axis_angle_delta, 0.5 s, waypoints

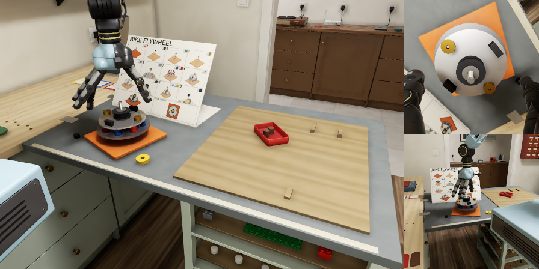R 679 81 140, -1 1 -100, -60 80 1, 152, tips 0 -88 178, 30 123 159, 0 89 179, -30 125 157. Camera -69 -413 474, 84 25 -48, 28 -96 -2

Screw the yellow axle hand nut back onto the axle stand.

position: -0.1 -0.1 0.5; rotation: 0.16 -0.09 -0.98 0.8; gripper: 14.3; thumb: 0.0 0.5 -0.2; index: 0.0 0.2 -0.2; middle: 0.0 -0.9 0.0; ring: 0.0 0.0 0.0
